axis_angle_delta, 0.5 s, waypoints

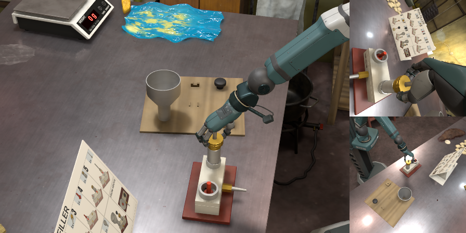R 586 -155 178, 2 -28 -96, 100 8 -1, 43, tips 16 17 124, 24 76 125, 7 76 125. Base. Camera 1096 990 1334, -24 -72 -65, -94 33 -1

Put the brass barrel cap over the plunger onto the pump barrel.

position: 0.0 0.0 -0.6; gripper: 2.9; thumb: 0.1 1.6 -0.3; index: -0.1 -0.9 -0.2; middle: 0.0 -0.8 -0.2
base: 0.0 0.0 0.0
